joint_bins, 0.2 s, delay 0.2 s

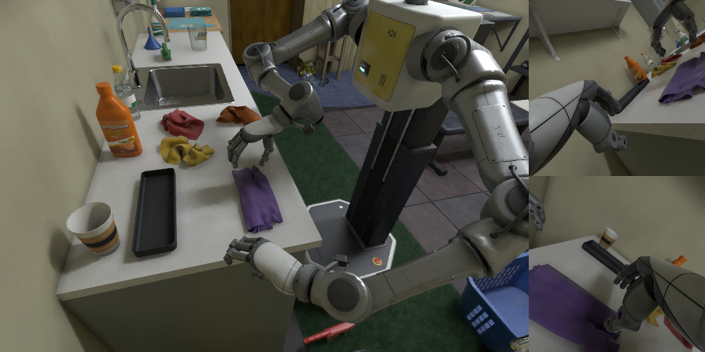R joints 71 13 -84 106 19 -99 103, 582 148 1008, 24 0 -97, 97 3 24, 68, tips 12 9 134, 25 93 135, 6 93 136, -12 94 132. L joints 23 70 -48 74 -1 40 63, 657 433 957, 43 -44 -79, -55 57 -62, 50, tips 13 -18 134, 25 -84 136, 7 -83 135, -11 -84 131. Torso joints 793. Base. Camera 727 755 1505, -23 -72 -66, -96 28 3

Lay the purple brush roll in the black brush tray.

128 120 134 111 140 135 123 155 128 127 128 128 128 128 128 127 128 128 128 128 128 128 128 128 128 128 128 122 128 128 128 128 128 128 128 128 128 128 128 128 128 128 128 128
